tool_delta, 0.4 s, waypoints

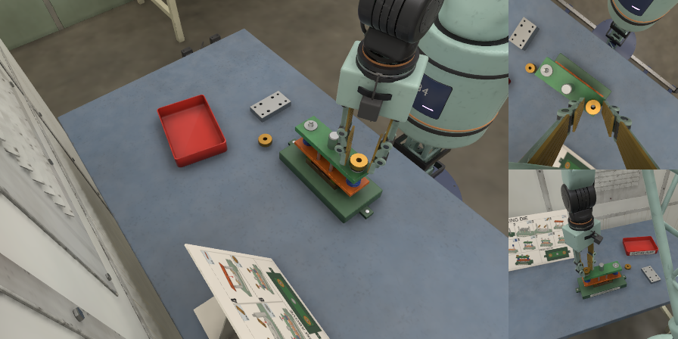R 181 632 480, 0 100 0, 90 0 -43, 46. Base. Camera 790, -5 81 59, 100 6 0

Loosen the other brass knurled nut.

R500500500500500578500 B500500500
